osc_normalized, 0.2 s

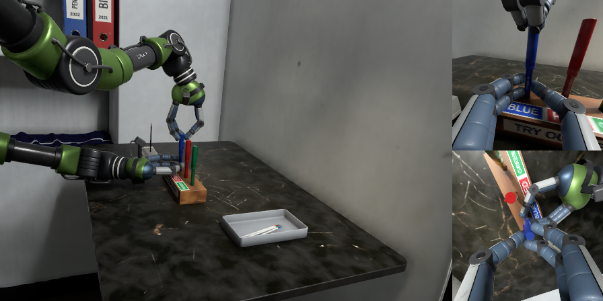R 565 257 901, -7 0 -100, -98 20 7, 2, tips 0 -12 145, 12 13 147, -12 1 143. L 556 252 816, 97 26 0, 26 -97 0, 5, tips 0 12 145, 12 -10 147, -12 -10 146. Base. Camera 347 -709 1161, 33 90 -29, 95 -31 9

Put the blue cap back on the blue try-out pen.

[0.000, 0.000, 0.000, 0.000, 0.000, 0.000, 0.85, 0.000, -0.030, 0.003, 0.000, 0.029, 0.002, 0.000, 0.021, 0.001, 0.000, 0.000, 0.000, 0.000, 0.000, 0.000, 0.85, 0.000, 0.038, 0.008, 0.000, -0.035, 0.008, 0.000, -0.032, 0.007, 0.000, 0.000, 0.000]
